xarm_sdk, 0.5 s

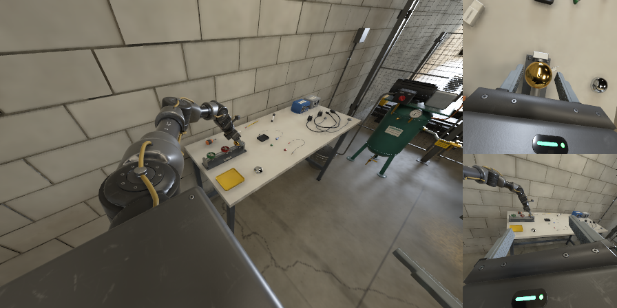R 414 -44 406, 31 95 -7, 88 -26 40, 110. L 588 679 86, 50 -3 -87, -6 -100 0, 64. Camera 99 68 661, 44 61 -66, 81 -58 0
right.set_servo_cartesian([413.8, -44.0, 406.1, 99.9, -66.1, 152.7])
right.set_gripper_position(850)
left.set_servo_cartesian([587.7, 678.7, 86.4, -179.9, -30.1, -3.4])
left.set_gripper_position(493)

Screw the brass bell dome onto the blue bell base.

right.set_servo_cartesian([414.3, -43.5, 406.2, 99.9, -66.1, 152.6])
left.set_servo_cartesian([588.6, 680.5, 87.9, -180.3, -30.1, 65.0])
left.set_gripper_position(487)
